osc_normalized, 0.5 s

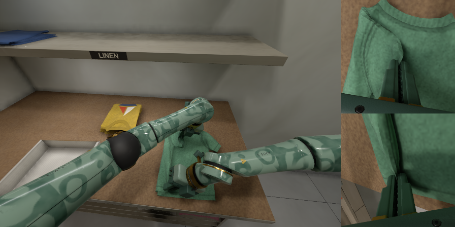R 362 36 22, 0 64 -77, 0 -77 -64, 2. L 600 -4 26, 21 29 -93, 7 -96 -28, 3. Base. Head 6 40. Camera 178 8 516, 76 7 -65, 10 -100 0

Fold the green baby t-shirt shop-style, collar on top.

[0.001, -0.032, 0.015, 0.000, 0.000, 0.000, 0.63, -0.002, -0.044, 0.001, 0.000, 0.000, 0.000, 0.64, 0.000, 0.000, 0.000, 0.000, 0.000]
